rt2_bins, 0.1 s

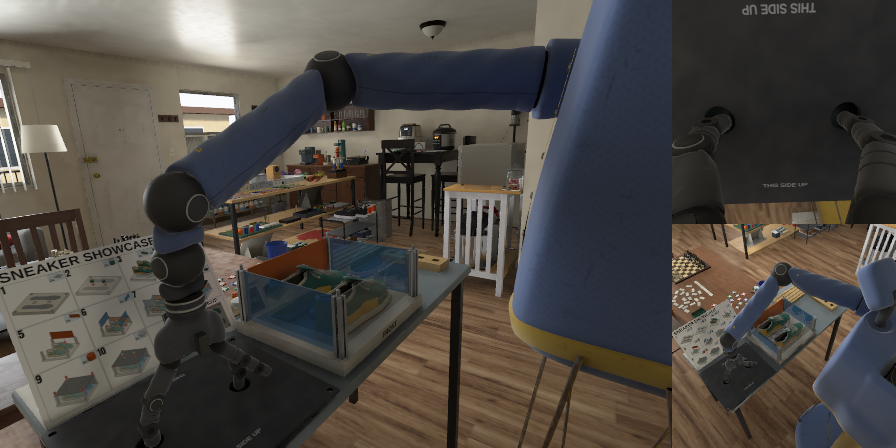R 592 363 40, 0 -1 -100, -8 -100 1, 152, tips 0 -82 177, 15 80 178, -15 123 159. Base. Camera 54 610 476, 64 -74 -23, -76 -65 -4

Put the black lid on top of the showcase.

0 128 128 125 128 128 128 0 128 128 128 128 128 128 128 128 128 128 128 128
